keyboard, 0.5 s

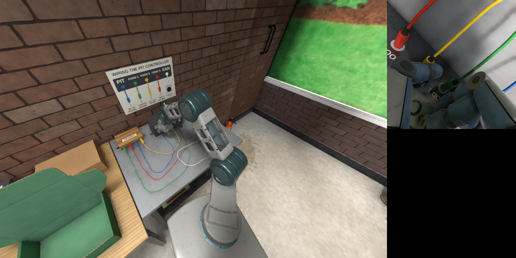R -207 683 660, -23 88 42, -78 9 -61, 23, tips 0 -31 158, -15 0 126, 0 11 158, 23 0 97. Base. Camera 738, 0 72 70, 100 0 0

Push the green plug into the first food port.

> a1 x14 middle 0 -1 -1
